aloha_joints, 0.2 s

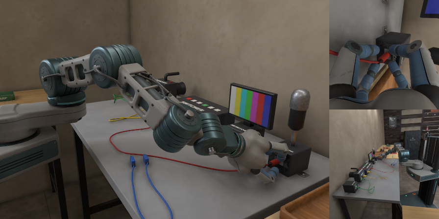R joints 28 68 70 59 -59 13 7, 432 -647 43, 80 -34 -49, 4 -78 62, 34, tips 0 -26 158, 27 0 157, 0 26 157, -27 0 157. Torso joints 531. Base. Camera -237 -788 391, 76 57 -31, 60 -80 0
[0.492, 1.179, 1.215, 1.035, -1.025, 0.220, 0.120, 0.21, 0.000, -0.026, 0.158, 0.027, 0.000, 0.157, 0.000, 0.026, 0.157, -0.027, 0.000, 0.157, 0.531, 0.000, 0.000, 0.000]

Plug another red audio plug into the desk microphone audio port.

[0.471, 1.235, 1.194, 1.026, -1.056, 0.254, 0.136, 0.21, 0.000, -0.027, 0.158, 0.027, 0.000, 0.157, 0.000, 0.027, 0.157, -0.027, 0.000, 0.157, 0.533, 0.000, 0.000, 0.000]
